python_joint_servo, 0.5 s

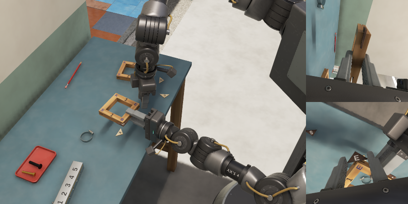R joints 109 41 -119 108 -69 4 164, 518 -317 149, 8 -1 -100, 15 99 0, 38. L joints 40 -12 -73 63 13 -7 -56, 574 -293 124, 58 -81 -1, 0 -1 100, 19. Torso joints 759. Camera 814 457 1014, -27 -63 -73, -92 39 1
right.servo_j([1.896, 0.722, -2.073, 1.893, -1.208, 0.066, 2.861])
right.gripper.move(0.038)
left.servo_j([0.700, -0.214, -1.279, 1.100, 0.222, -0.116, -0.973])
left.gripper.move(0.019)
torso.move(0.759)

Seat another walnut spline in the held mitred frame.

right.servo_j([1.859, 0.727, -2.052, 1.881, -1.213, 0.039, 2.847])
right.gripper.move(0.029)
left.servo_j([0.700, -0.212, -1.279, 1.105, 0.223, -0.118, -0.973])
left.gripper.move(0.000)
